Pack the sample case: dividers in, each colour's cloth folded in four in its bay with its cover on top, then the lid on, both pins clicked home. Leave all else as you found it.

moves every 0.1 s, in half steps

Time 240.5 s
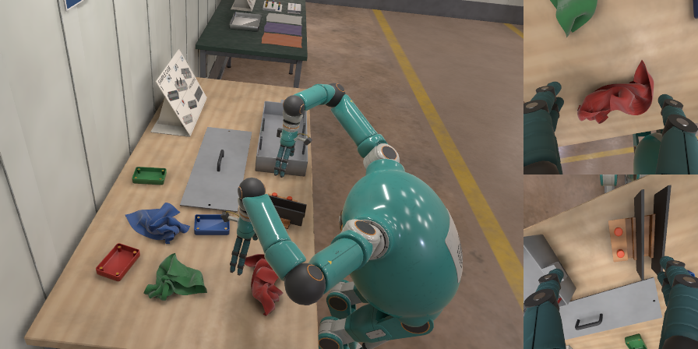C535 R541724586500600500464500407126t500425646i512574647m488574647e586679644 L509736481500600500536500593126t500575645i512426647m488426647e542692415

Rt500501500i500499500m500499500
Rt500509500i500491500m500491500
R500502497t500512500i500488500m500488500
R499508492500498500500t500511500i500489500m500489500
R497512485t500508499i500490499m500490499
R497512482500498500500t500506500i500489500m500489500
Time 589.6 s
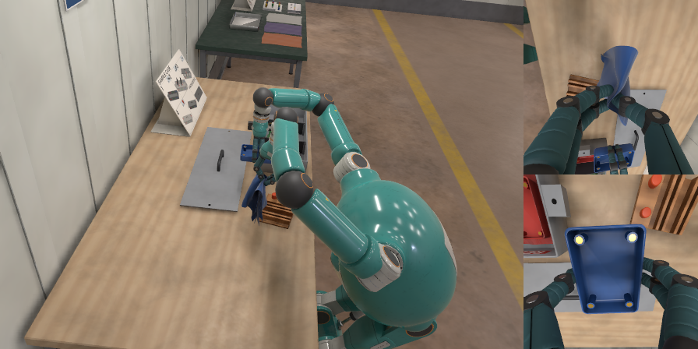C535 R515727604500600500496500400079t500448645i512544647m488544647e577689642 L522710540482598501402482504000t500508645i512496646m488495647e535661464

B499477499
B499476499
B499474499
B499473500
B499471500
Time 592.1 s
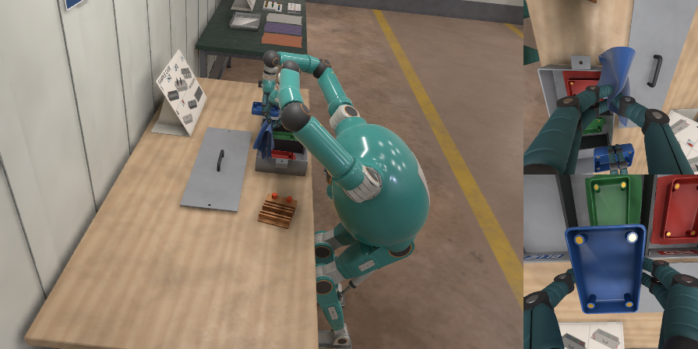C535 R525727701500600500494500400079t500448645i512544647m488544647e587689737 L530710636483598501402483506000t500508645i512496646m488495647e542661560

B498460499
B499460499
B499460499
B498460499
B498461499
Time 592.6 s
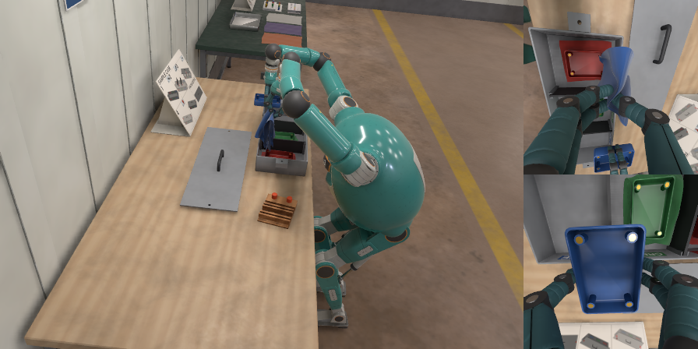C535 R527727723500600500494500400079t500448645i512544647m488544647e589689759 L532710659483598501402483506000t500508645i512496646m488495647e544661583

B499461499
B499462499
B498462499
B498463499
B499464499
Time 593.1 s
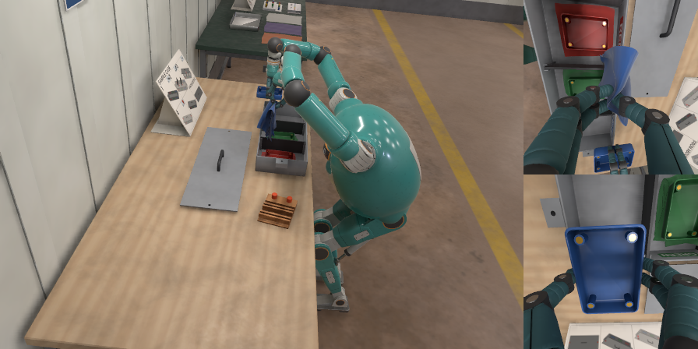C535 R530727745500600500493500400079t500448645i512544647m488544647e592689781 L534710680482598501402482506000t500508645i512496646m488495647e545661604

B499464499
B499465499
B499466499
B498467499
B498468499
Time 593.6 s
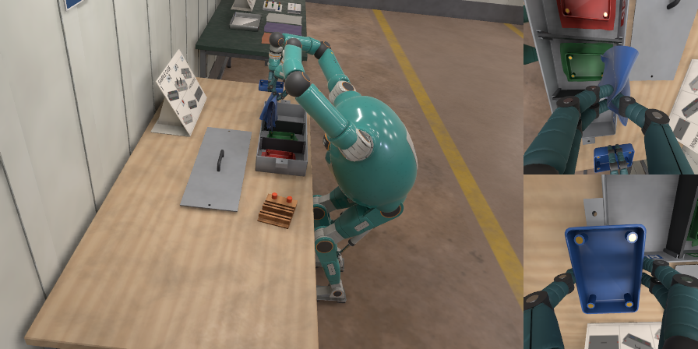C535 R532727764500600500493500400079t500448645i512544647m488544647e594689800 L536710699483598501402482507000t500508645i512496646m488495647e547661623

B499469499
B499470499
B499471500
B499472500
B499474499
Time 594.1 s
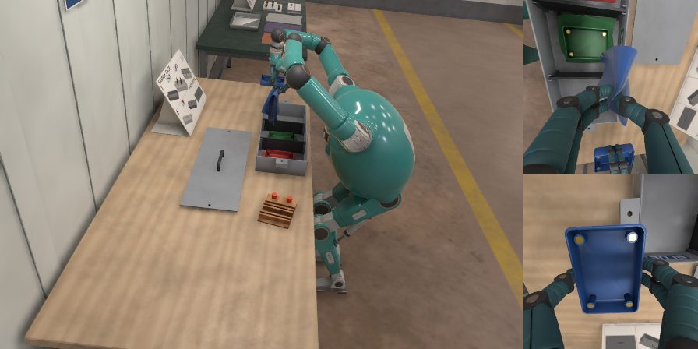C535 R534727781500600500493500400079t500448645i512544647m488544647e596689816 L538710716483598501402482507000t500508645i512496646m488495647e549661640

B499475499
B499477499
B499478500
B499479500
B499480499
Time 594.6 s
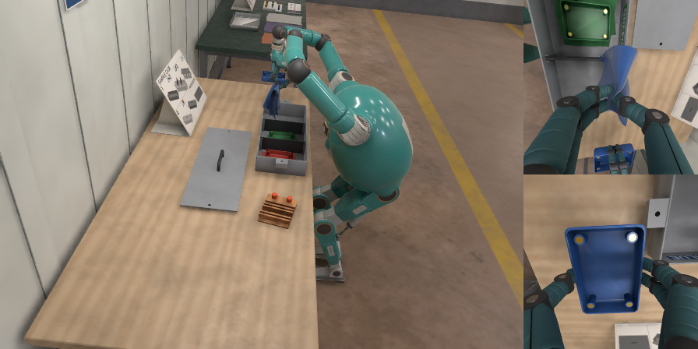C535 R536727794500600500493500400079t500448645i512544647m488544647e598689829 L540710729483598501402482507000t500508645i512496646m488495647e550661653

B500482499
B500484500
B499485500
B499487499
B500488499
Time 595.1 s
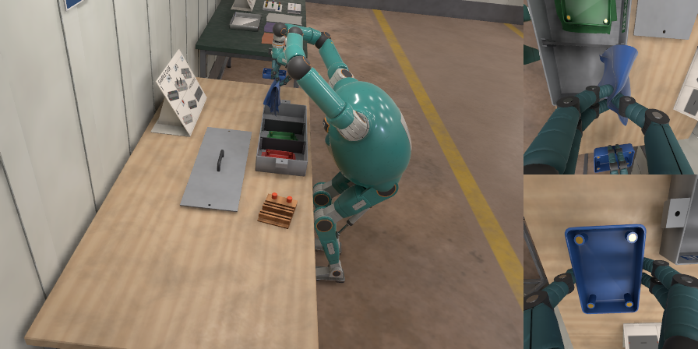C535 R537727803500600500492500400079t500448645i512544647m488544647e600689838 L541710738483598501402482507000t500508645i512496646m488495647e551661662

B500490500
R498500499 B500492500
B500493500
B499495500
B499497500
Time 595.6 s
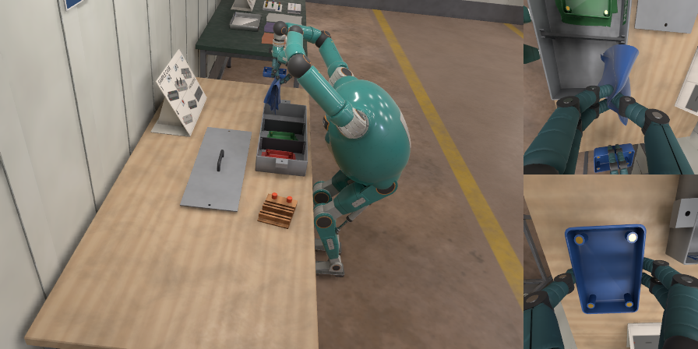C535 R537727807500600500492500400079t500448645i512544647m488544647e600689842 L541710742483598501402482507000t500508645i512496646m488495647e551661666

B500498500
hold
hold
hold
hold
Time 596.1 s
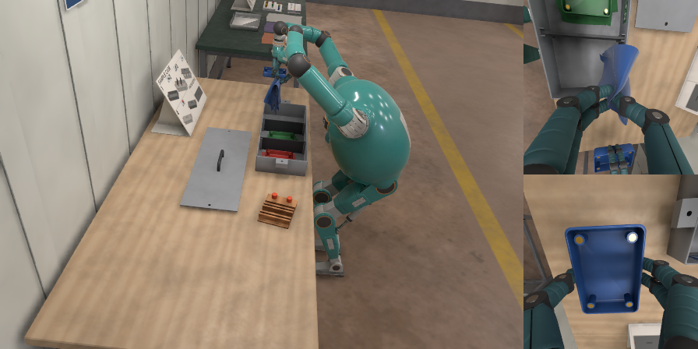C535 R537727808500600500492500400079t500448645i512544647m488544647e600689843 L541710743483598501402482507000t500508645i512496646m488495647e551661667

hold
hold
hold
hold
hold
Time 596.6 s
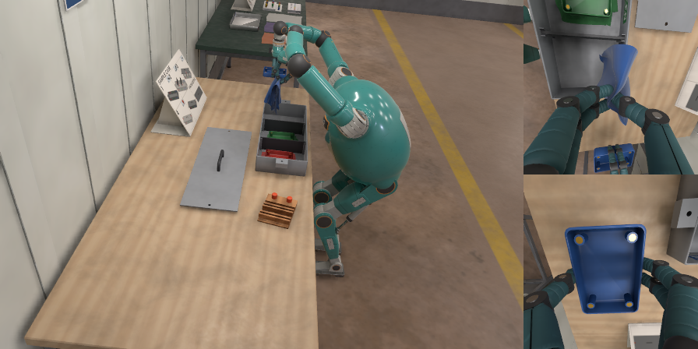C535 R537727808500600500492500400079t500448645i512544647m488544647e600689843 L541710743483598501402482507000t500508645i512496646m488495647e551661667

hold
hold
hold
hold
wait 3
L504502498500500497500
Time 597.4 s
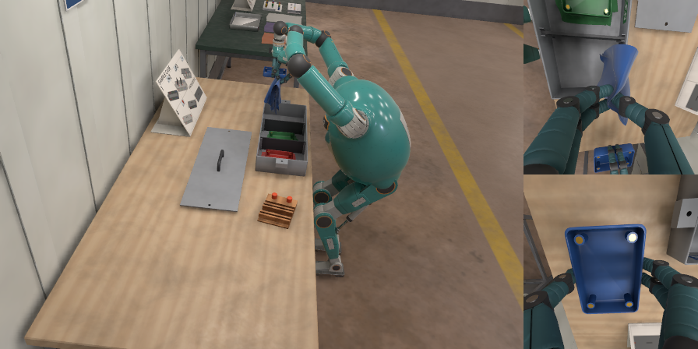C535 R537727808500600500492500400079t500448645i512544647m488544647e600689843 L541710743483598501402483507000t500508645i512496646m488495647e551661667

L510506498499500494500
L518512497499500492500
L525518495499500489500
L522526495499500489500
L517532495499500492500
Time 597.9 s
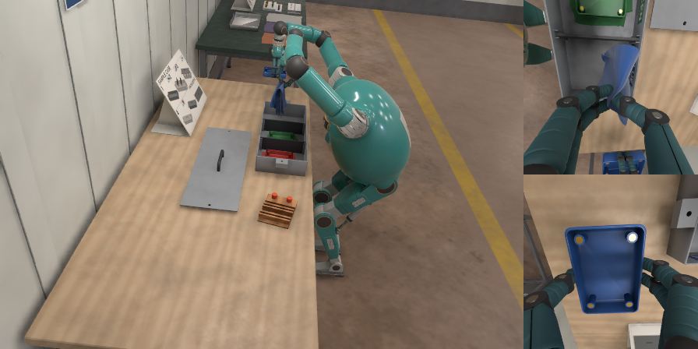C535 R537727808500600500492500400079t500448645i512544647m488544647e600689843 L547715742491600501401491508000t500508645i512496646m488495647e550663666

L510536498500500497500
L503538500500500503500
L496538502501500506500e487518500
L489534501501500508500e482526503
L479526501500500513500e486520501
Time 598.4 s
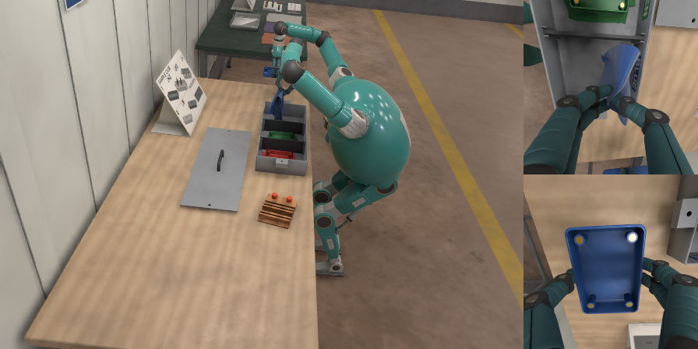C535 R537727808500600500492500400079t500448645i512544647m488544647e600689843 L545725742487599501401487508000t500508645i512496646m488495647e546668666

L470518502500498516500
L469514503502500517500
L468514502502500517500
L466512501500500516500
L466510501501500514500
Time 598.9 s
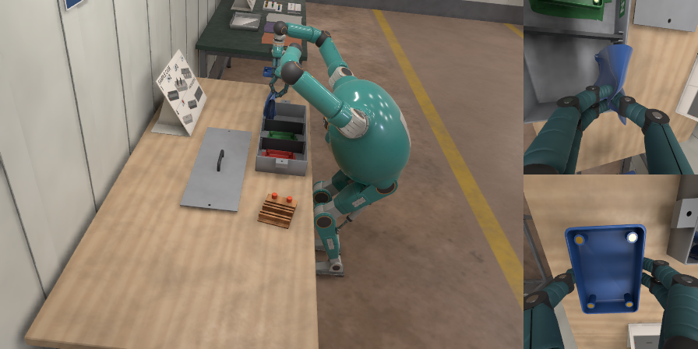C535 R537727808500600500492500400079t500448645i512544647m488544647e600689843 L536728742472596501404472507000t500508645i512496646m488495647e545669666

L468514502503500513500
L473518501501500511500
L483518502
L492514501
hold
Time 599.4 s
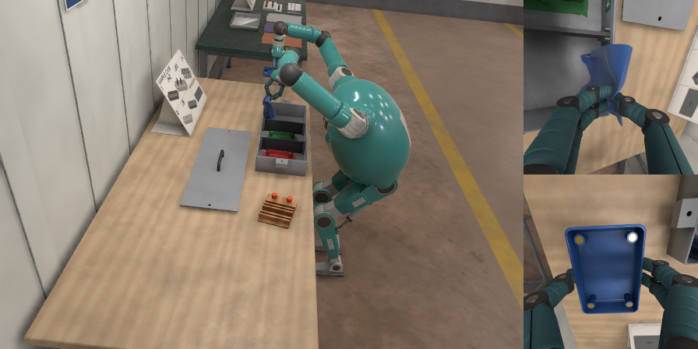C535 R537727808500600500492500400079t500448645i512544647m488544647e600689843 L531732743466594502406466507000t500508645i512496646m488495647e544670666

hold
hold
L500500500
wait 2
L500496500
L498490499
L497480500500500503500
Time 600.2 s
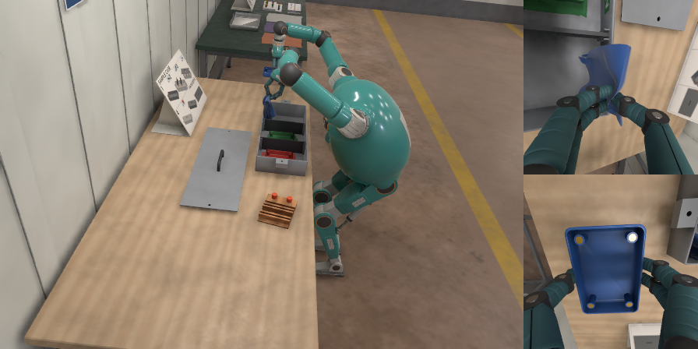C535 R537727808500600500492500400079t500448645i512544647m488544647e600689843 L530731742466594502406466507000t500508645i512496646m488495647e544670666

L496474502
L497478500
L497488500
L497494500
L500498500499500502500
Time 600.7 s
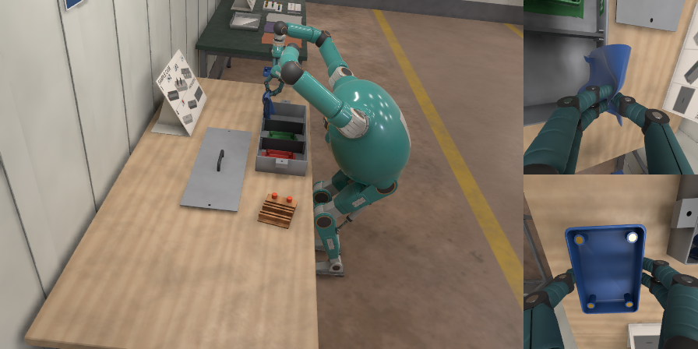C535 R537727808500600500492500400079t500448645i512544647m488544647e600689843 L529727743465594502407465507000t500508645i512496646m488495647e545669666

hold
hold
hold
hold
hold
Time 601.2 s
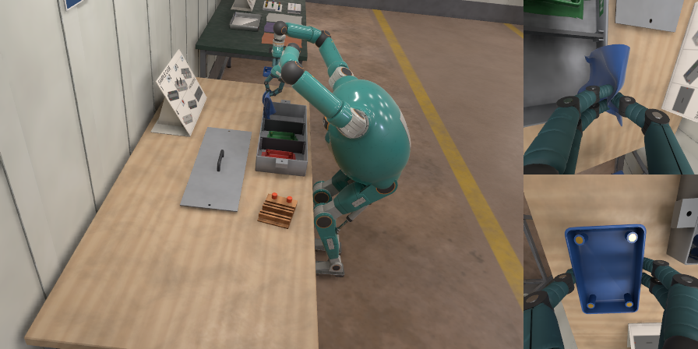C535 R537727808500600500492500400079t500448645i512544647m488544647e600689843 L530727743464593502407464507000t500508645i512496646m488495647e545668666

hold
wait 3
L503504500502500501500
L503508500502500504500
L506514499501500508500
L511520499501500508500
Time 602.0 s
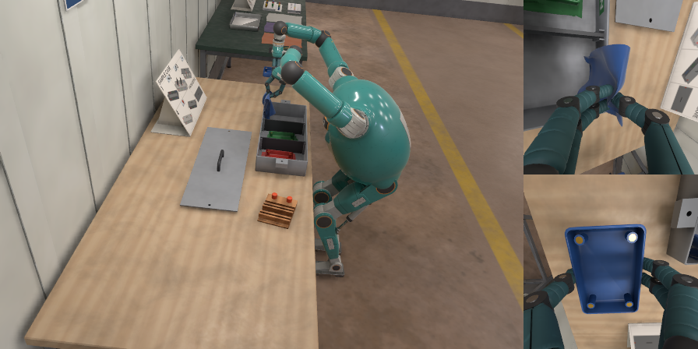C535 R537727808500600500492500400079t500448645i512544647m488544647e600689843 L531729742460592502408460507000t500508645i512496646m488495647e546668666

L516522500501500506500
L517520498499500504500
L520518498
L518516500e503496505
L520516501500498497500e503496505
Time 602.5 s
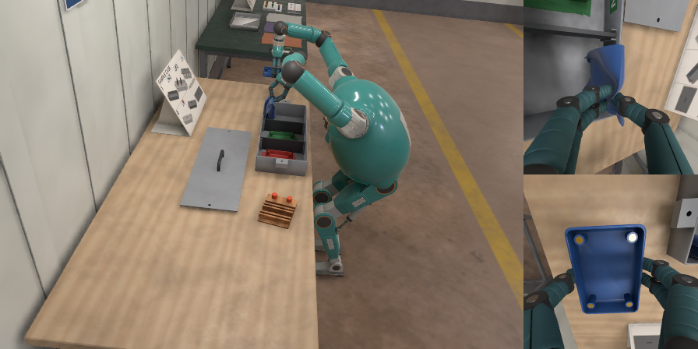C535 R537727808500600500492500400079t500448645i512544647m488544647e600689843 L535734742458591502409458507000t500508645i512496646m488495647e546668667

L521514499501500496500
L523514498501500496500
L523512498499500494500
L523514500499500494500
L521514499499500494500
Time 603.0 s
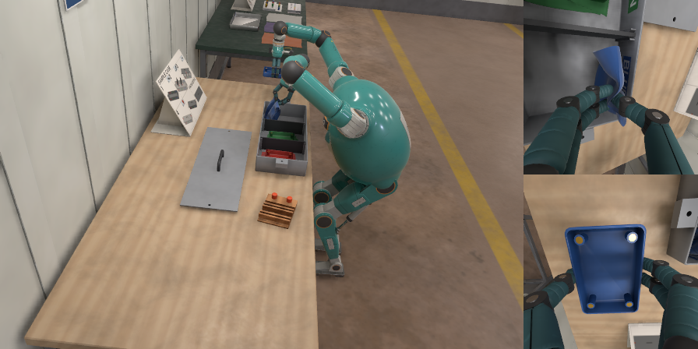C535 R537727808500600500492500400079t500448645i512544647m488544647e600689843 L542738742462593502408462507000t500508645i512496646m488495647e546669669

L521514499499500494500
L521512499499500494500
L520514498501500493500
L520514498499500492500
L520514498499500492500
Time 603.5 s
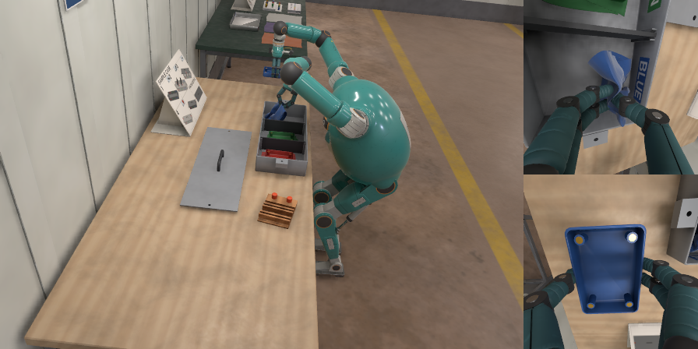C535 R537727808500600500492500400079t500448645i512544647m488544647e600689843 L547742741468595502405468507000t500508645i512496646m488495647e545671669

L521514499499500492500
L520516498499500492500
L518518500499500492500
L518518500500500490500
L516518500500500490500
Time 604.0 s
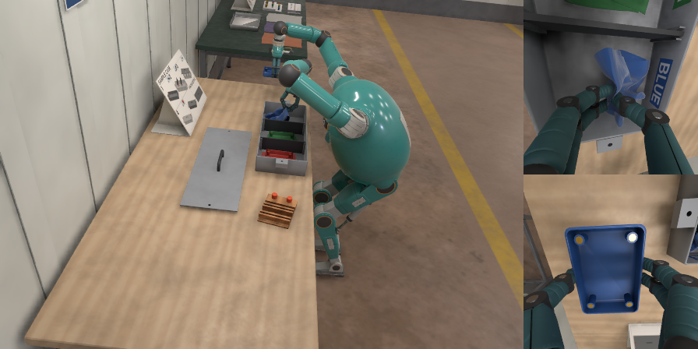C535 R537727808500600500492500400079t500448645i512544647m488544647e600689843 L553747741477597501403477507000t500508645i512496646m488495647e543673670

L514520499499500489500
L514522499500500487500
L511520499500500487500
L511522499499500486500
L510522500499500486500
